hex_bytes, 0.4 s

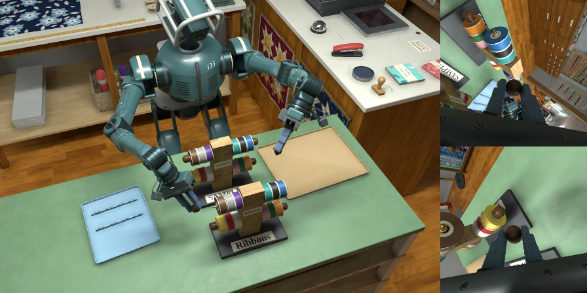R -91 1067 741, 53 81 -27, -83 56 5, 25. L 173 892 831, -46 63 -63, -18 -76 -63, 25. Base. Camera 1219, 0 73 69, 100 1 0

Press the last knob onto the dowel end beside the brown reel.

7F37977858678098BCDD188676984A74F7D37A7DDE800800800
